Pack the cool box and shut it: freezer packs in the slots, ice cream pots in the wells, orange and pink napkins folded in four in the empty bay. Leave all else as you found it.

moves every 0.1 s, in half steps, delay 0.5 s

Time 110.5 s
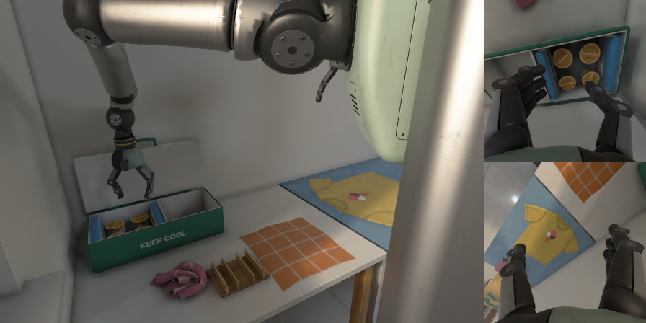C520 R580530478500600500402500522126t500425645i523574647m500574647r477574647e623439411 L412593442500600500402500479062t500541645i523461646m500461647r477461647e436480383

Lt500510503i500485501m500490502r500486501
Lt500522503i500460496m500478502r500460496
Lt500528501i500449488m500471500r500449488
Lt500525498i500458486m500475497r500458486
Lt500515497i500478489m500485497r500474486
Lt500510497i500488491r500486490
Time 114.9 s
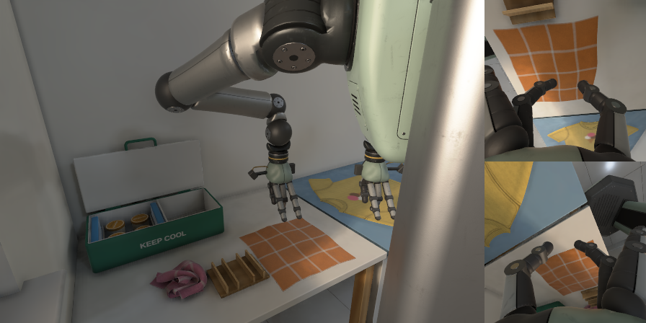C520 R597610444500600500503500400031t500471645i523599632m500520646r477599632e649486428 L528608442501600500476500597032t500530645i523397629m500480646r477398630e461518424

Ri500505495m500510503r500505495 Lr500496497
Ri500504496r500504496 Lr500496496
Ri500503497r500503497 Li500499499r500497497
hold
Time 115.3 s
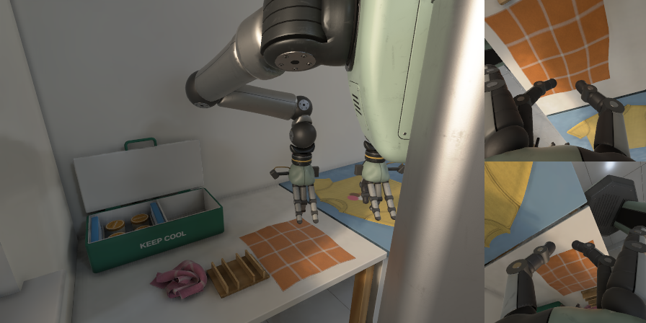C520 R598610444500600500503500400021t500476644i523598633m500515645r477598633e649486428 L543610442500600500497500600029t500526645i523400631m500479646r477400632e474517436

hold
hold
hold
hold
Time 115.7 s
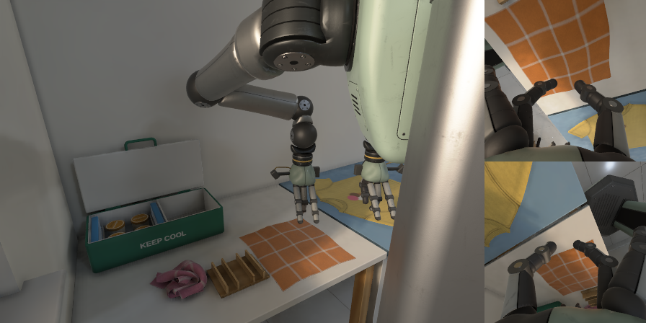C520 R597610443500600500503500400027t500476645i523601631m500521646r477601631e649486428 L543610442500600500497500600027t500524645i523398630m500479646r477399630e474517437

R501498496
hold
R503498497
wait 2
B500500501
B501499509
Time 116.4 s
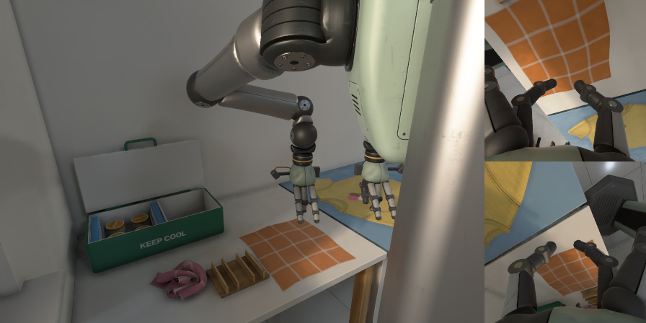C520 R597610443500600500502500400027t500476645i523602629m500521647r477602629e649486428 L543610442500600500497500600028t500524645i523398629m500478646r477397629e474517437

B502496523
B504493539
B505491552
B506490561
B507490566
B507490567
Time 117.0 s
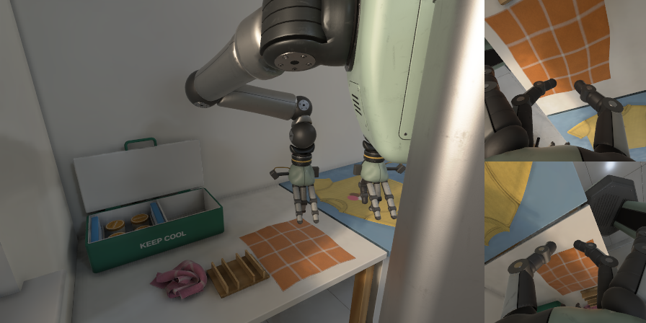C520 R596610444500600500504500400027t500476645i523602629m500521647r477602629e649486429 L542610441500600500495500600028t500524645i523398629m500478646r477397629e474517436

B507490564
B506491554
B504493542
B502496528
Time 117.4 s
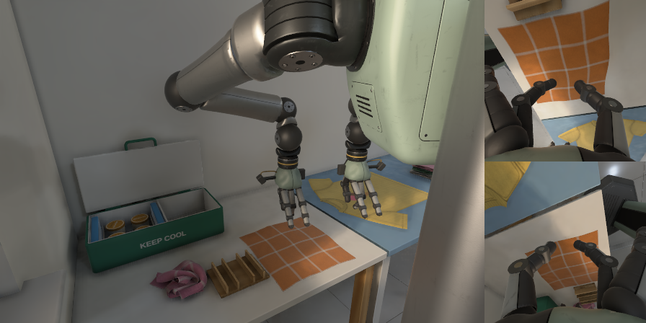C520 R583610447500600500521500402027t500476645i523602629m500521647r477602629e638486440 L529610436500600500479500598028t500524645i523398629m500478646r477397629e464517421

hold
hold
hold
hold
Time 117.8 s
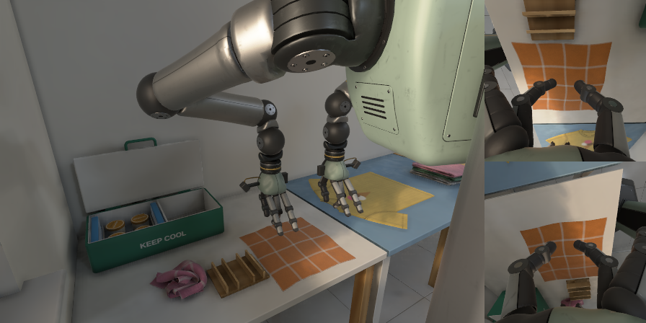C520 R567610449500600500538500408027t500476645i523602629m500521647r477602629e623486452 L517610428501600500461500592028t500524645i523398629m500478646r477397629e455517400

R500520500500498500500e500530500 L501520496500498500500e503502503
R496546499500496500500e502560500 L499546494e505504505
R493568496502494502500e505588497 L498566491502496500500e510518502
R490580498502494502500e506600491 L498578491502494502500e511536494
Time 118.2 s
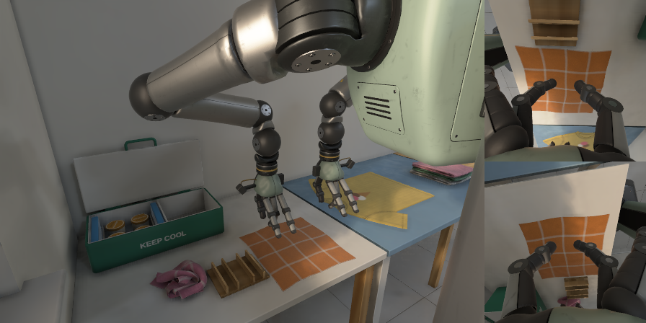C520 R564610448500600500541500409027t500476645i523602629m500521647r477602629e618486455 L515610426500600500458500591028t500524645i523398629m500478646r477397629e453517395

R492578498502496500500e501592486 L500578490502494502500e513546486
R496566499502496500500e497574483 L502566492502496500500
R498550498e499554485 L499550494
R499540496 L501540496
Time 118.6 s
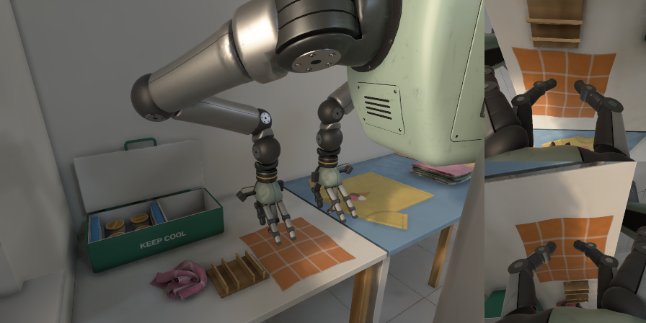C520 R563617449500600500543500410027t500476645i523602629m500521647r477602629e618493455 L515617426500600500457500590028t500524645i523398629m500478646r477397629e454517395

R500532498e501536488 L502532498
R502528498e504536489 L502526498
R504516499e504524493 L502514498
L500504498
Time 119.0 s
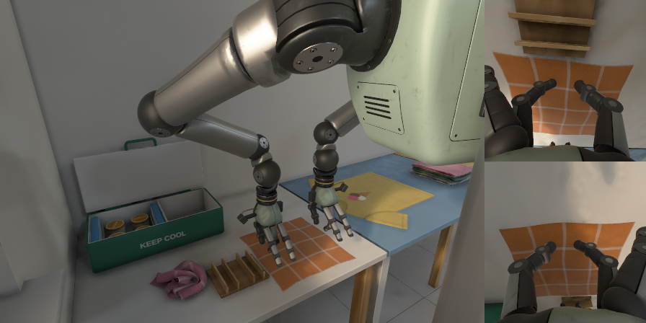C520 R562633449500600500546500411027t500476645i523602629m500521647r477602629e619512452 L514633424499600500454499589028t500524645i523398629m500478646r477397629e457525393

R502500498
hold
hold
Lm500500501
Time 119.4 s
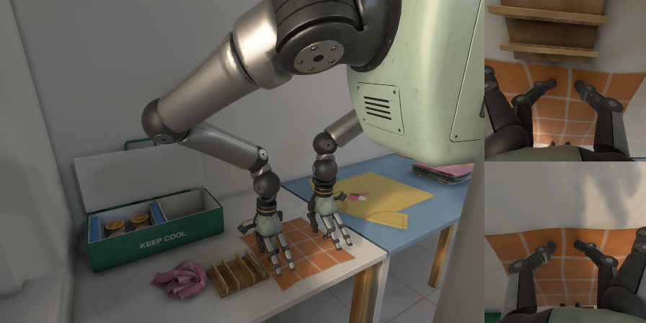C520 R562641449500600500546500411027t500476645i523602629m500521647r477602629e619520450 L514640424500600501454499589028t500524645i523398629m500478646r477397629e458529393

Rm500501500
R500500498 L502500498
R500504498 L502502498m500499501
L502504498
R502506498 L502506500
Lm500498501
Rt500499500
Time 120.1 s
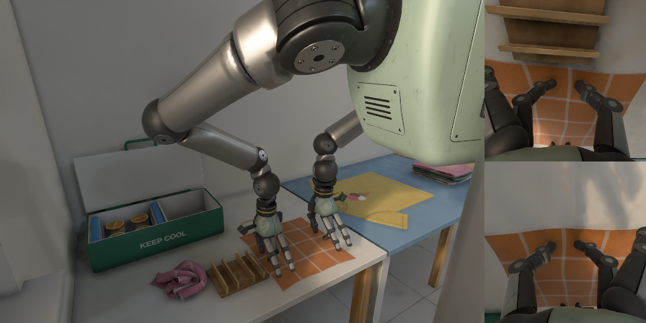C520 R562641449500600501546501411027t500476645i523602629m500521647r477602629e619521449 L514641424500600501454499589027t500524645i523398629m500479646r477397629e458529393

hold
Lm500498501
Lt500500501m500497501
hold
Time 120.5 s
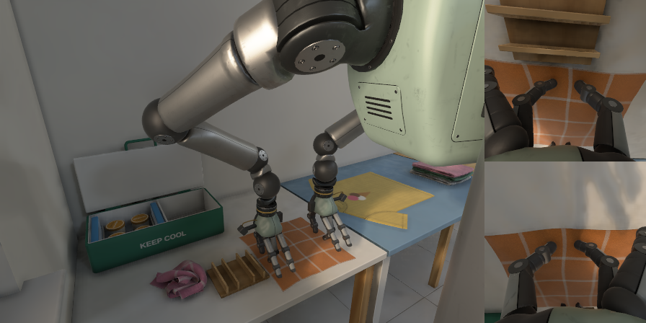C520 R561641449500600501546501411027t500477645i523602629m500522646r477602629e619521449 L514641424500600501454499589027t500524645i523398629m500479646r477397629e459530393

hold
Rm500501501
hold
Rt500502501m500498501 L502506498498500500500t500497500m500502501
Rt500504500m500496500 Lt500495500m500504500
L503504497
Rt500505500m500496500 Lt500496500m500505500
Rm500496500 L501506496t500496500m500504500
R503506495500500500500t500504500 Lt500496500m500504500
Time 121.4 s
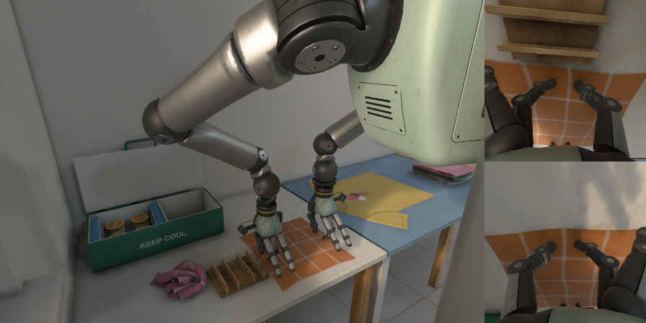C520 R561641449500600501546501411027t500477645i523602629m500522646r477602629e619521449 L514641424500600501454499589027t500523645i523398629m500478646r477397629e459530393

Rt500504500m500496500 Lm500504500
Rt500504501m500497501 Lt500496501m500504501
Rm500497501 Lm500504501
Rt500504501m500497501 Lt500496501m500504501
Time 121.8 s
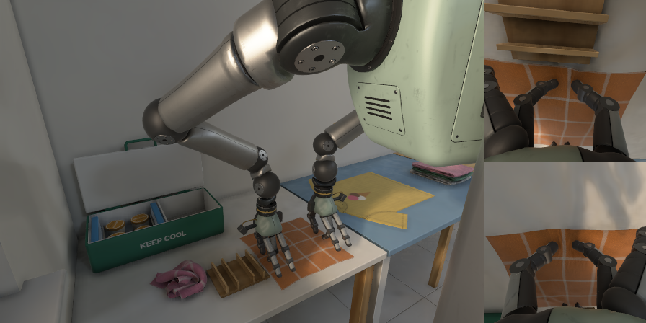C520 R561641449499600501546501411020t500480645i523602629m500518646r477602629e619521449 L514641424500600500454500589018t500518645i523398629m500482646r477397629e459530393

Rt500505500m500496500 Lt500496500m500505500
Rt500505500m500495500 Lt500495500m500505500
R505506497t500505500m500495500 Lt500495500m500505500
Rt500505500m500496500 Lm500505500
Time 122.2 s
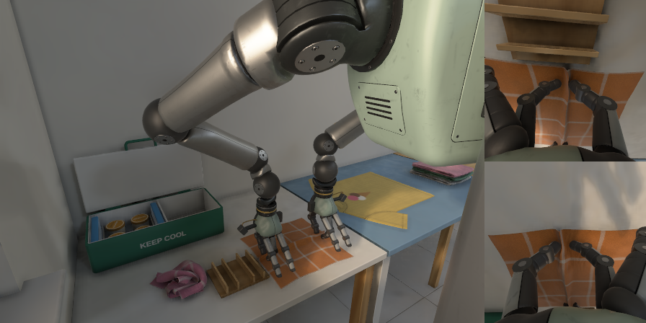C520 R561641449499600501546502411012t500484645i523602629m500514646r477602629e619521449 L514641424500600501454499589010t500515645i523398629m500487646r477397629e459530393

Rt500504500m500496500 Lt500501500m500503500
Rt500499500m500495500 L501506496t500494498i500502502m500510496r500502502
Rt500499500 Lt500487494i500506505m500518490r500506505
Rt500504499m500495498 Lt500483492m500524486
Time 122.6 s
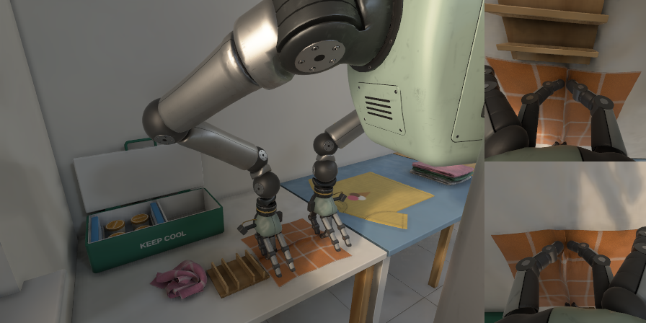C520 R561641449499600501546502411003t500489645i523602629m500509646r477602629e619521449 L514641424500600500454499589001t500510645i523398629m500492647r477397629e459530393

Rt500511496i500496503m500487494r500496503 Li500506505r500506505
Rt500516493i500494505m500479488r500494505 Li500506505r500506505
Rt500517492i500494505m500478487r500494505 Li500507505r500507505
Ri500494505r500494505 Li500507505r500507505
Ri500494505m500478487r500494505 Li500507504r500507504
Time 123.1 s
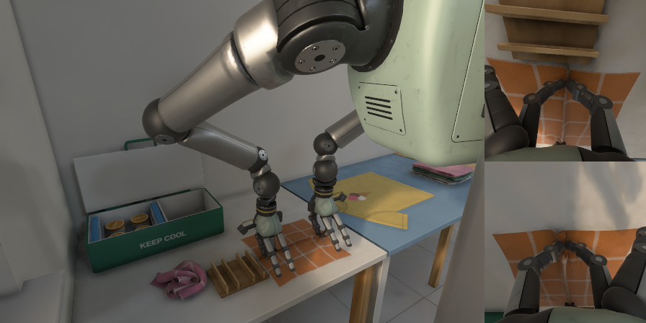C520 R561641449499600501546501411000t500489645i523602629m500506647r477602629e619521449 L514640424500600500454500589000t500510645i523399631m500493647r477399631e459529393

Ri500493505r500493505 Li500507504r500507504
Ri500493504r500493504 Li500506503r500506504
R505504497t500513493i500497502m500481489r500497502 Li500506503r500507503
R505502497t500501497i500505497m500495495r500505497 Li500505503r500505502
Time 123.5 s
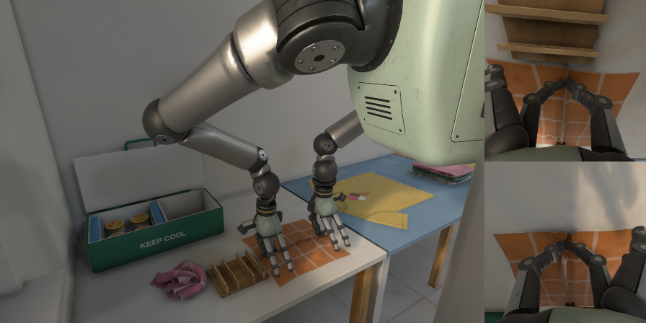C520 R561641449499600501546502411000t500491645i523597633m500505646r477598633e619521449 L514641424500600500454500589000t500510645i523407637m500493647r477407637e459529393

R503500497t500488500i500511492m500513500r500511492 Li500505502r500502501
R502496498t500482501i500512491m500520502r500512491 Lr500503501
R500492498t500484502
R502492498 Li500501501
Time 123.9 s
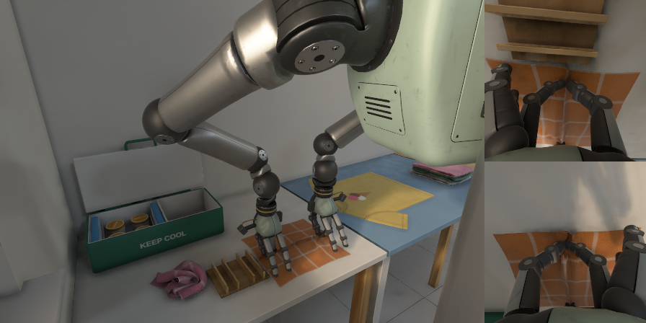C520 R561641449499600501546502411000t500491645i523590639m500505646r477590639e619521449 L514641424500600500454500589000t500510645i523415642m500493647r477415642e459529393

R502494498
R502494498m500502500
R502492498 Li500501500
R502492498
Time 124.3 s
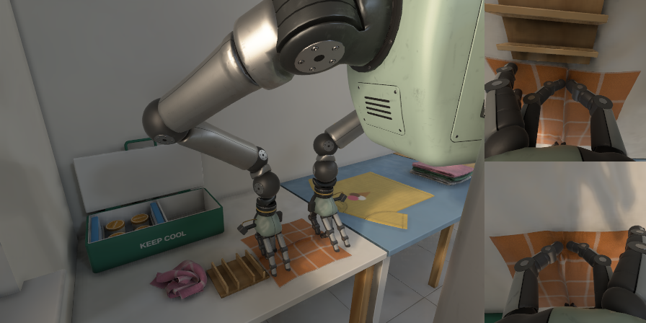C520 R561641449499600501546501411011t500484644i523598633m500513645r477598633e619521449 L514641424500600500454500589000t500510645i523421645m500493647r477419644e459529393

R502494500
R502494500
R502494498
hold
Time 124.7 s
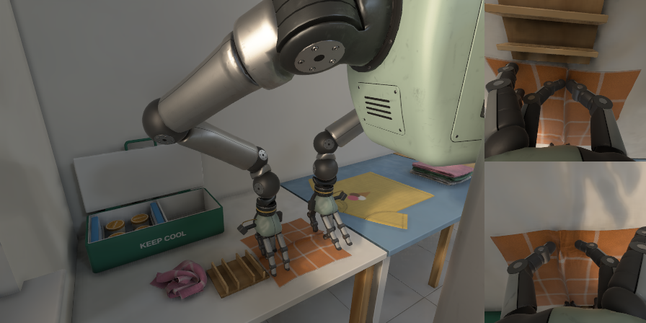C520 R561639449499600501546501411030t500475645i523603629m500523647r477603629e620520450 L514641424500600500454500589000t500510645i523422645m500493647r477422645e459529393

hold
hold
hold
hold
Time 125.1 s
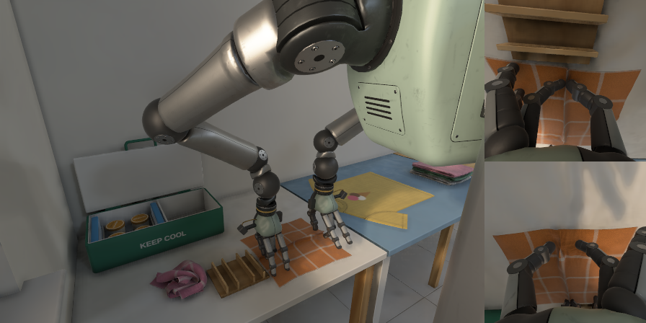C520 R562638449499600501546501411031t500475645i523603629m500524647r477603629e620520450 L514641424500600500454500589000t500510645i523423645m500493647r477422645e459529393

R500506498
R502514498
R503516497
R503514497
R503508497
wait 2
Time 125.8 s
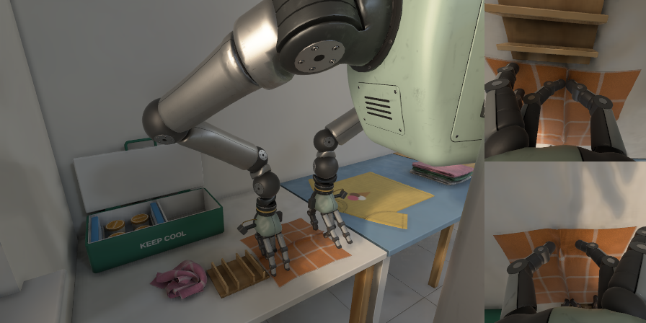C520 R561638449499600501546501411031t500475645i523603629m500524647r477603629e620520450 L514641424500600500454500589000t500510645i523423645m500493647r477422645e459529393

hold
hold
hold
R502506498502500500500
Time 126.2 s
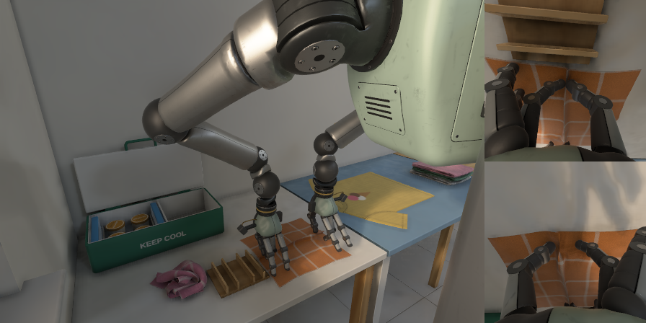C520 R562641448499600501546501411031t500475645i523603629m500524646r477603629e620521449 L514641424500600500454500589000t500510645i523423645m500493647r477422645e459529393

Rt500504500m500497501
Rt500505500m500496501
R502506498
Rt500505500m500496500
Rt500505500m500496500
Rt500505500m500496500
